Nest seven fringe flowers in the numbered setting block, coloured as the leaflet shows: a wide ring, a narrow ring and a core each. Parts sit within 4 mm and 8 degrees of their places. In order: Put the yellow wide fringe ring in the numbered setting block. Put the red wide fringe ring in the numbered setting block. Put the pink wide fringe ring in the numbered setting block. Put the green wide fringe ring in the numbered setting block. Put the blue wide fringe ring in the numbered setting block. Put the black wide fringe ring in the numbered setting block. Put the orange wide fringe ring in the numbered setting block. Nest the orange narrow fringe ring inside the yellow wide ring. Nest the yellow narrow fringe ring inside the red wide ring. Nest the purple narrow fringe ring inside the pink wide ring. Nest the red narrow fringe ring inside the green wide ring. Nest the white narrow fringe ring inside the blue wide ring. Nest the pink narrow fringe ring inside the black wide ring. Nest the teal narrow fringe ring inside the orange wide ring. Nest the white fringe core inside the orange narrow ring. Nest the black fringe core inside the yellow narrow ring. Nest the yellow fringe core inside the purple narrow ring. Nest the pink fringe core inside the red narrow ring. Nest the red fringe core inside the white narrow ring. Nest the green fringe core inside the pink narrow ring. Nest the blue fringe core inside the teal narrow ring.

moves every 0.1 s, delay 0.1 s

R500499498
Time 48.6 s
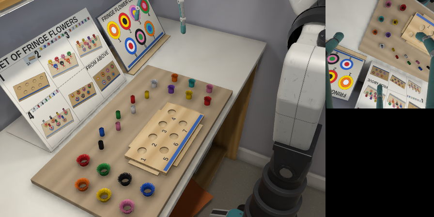C541 R508620492500600500450500414175t500404700i583548700m417548700e587563528

R498500492500496500500t500506500i495497500m505497500
R495503483500490500500t500512500i490494500m510494500
R490507468500484500500t500512500i490494500m510494500
R485510454500481500500t500511500i491495500m509495500
R482513443500480500500t500511500i490495500m510495500
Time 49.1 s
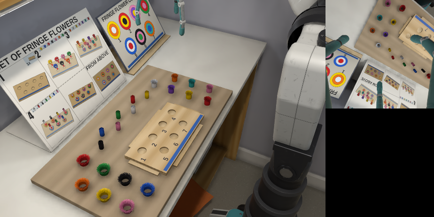C541 R506622486500600500460500408153t500417700i572541700m428541700e584563527

R480515437500480500500t500511500i491495500m509495500
R479516435500480500500t500511500i491495500m509495500
R480516434500480500500t500511500i491494500m509494500e454499477
R479516434500479501500t500511500i491494500m509494500e455498474
R480516434500479501500t500511500i490494500m510494500
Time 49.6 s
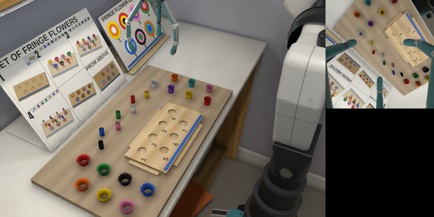C541 R498628462501600500487500401117t500436700i557533700m443533700e566562519

R480517435499480501500t500511500i490495500m510495500
R479518435499480500500t500511500i490495500m510495500
R479519436499480500500t500512500i490494500m510494500
R480519435500480500500t500512500i490494500m510494500
R480520435500480501500t500512500i490494500m510494500
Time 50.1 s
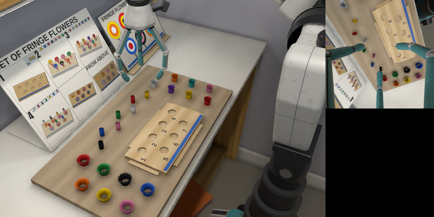C541 R489636436501600500516500401079t500456700i541523700m459523700e547562506

R480520435500479501500t500512500i489494500m511494500
R480521436499479501500t500506500i489494500m511494500
R480522436499479501500t500505500i495497500m505497500
R480524437499480501500t500503499i498499499m502499499
R480525438500480501500t500509498i492495498m508495498
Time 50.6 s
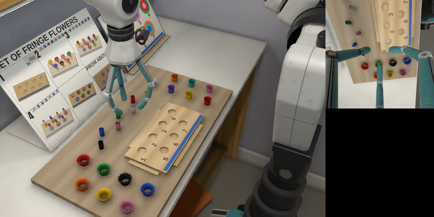C541 R481645410501600500544500410048t500470700i527516700m473516700e530567487

R480527438500480500500t500501500i498499500m502499500
R481529439500480501500
R481532440500479501500
R482535442500479501500
R484540447500479501500
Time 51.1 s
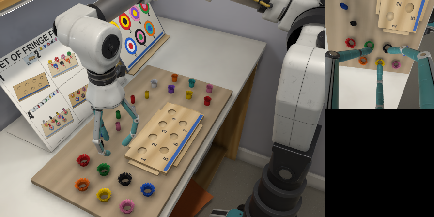C541 R473657386501600500567500426043t500472700i524514700m476514700e518575464

R486545453500480501500
R489544464499480501500
R493539477499480501500
R497527488500484501500
R500515495500490501500
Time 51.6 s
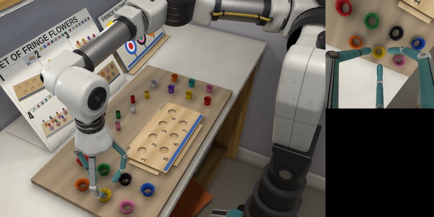C541 R468674370501600500585499448044t500472700i524514700m476514700e513587446

hold
hold
R501499500
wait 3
R501498500
R502498500
hold
hold
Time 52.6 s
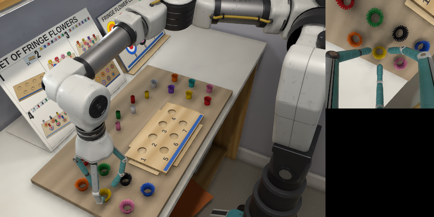C541 R468676369500600500588500453044t500472700i524514700m476514700e513590445

hold
R500507499
R499515499
R499520499
R500519499
hold
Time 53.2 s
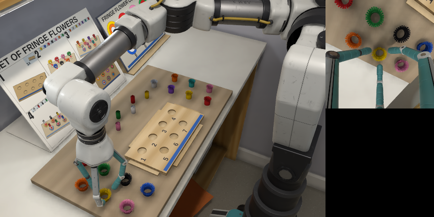C541 R468680369500600501588500453044t500472700i524514700m476514700e513592444

R501506500
hold
hold
hold
Rt500503500i498498500m502498500
Rt500505500i496497500m504497500
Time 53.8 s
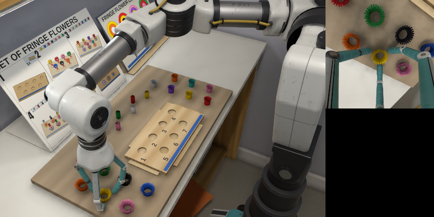C541 R468683369500600500588500453044t500472700i524514700m476514700e513594444

Rt500505500i496497500m504497500
Rt500505500i495498500m505498500
Rt500505500i495498500m505498500
Rt500505500i496498500m504498500
Rt500505500i496497500m504497500
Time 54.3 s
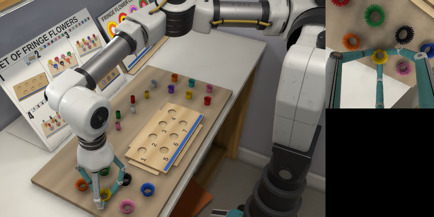C541 R468683369500600500588500453028t500480700i518510699m482510699e513594444

Rt500505500i496497500m504497500
Rt500501500i499499500m501499500
Rt500503499i494497498m506497498
R501498500
R503491503t500505499i492497498m508497498
R506483508
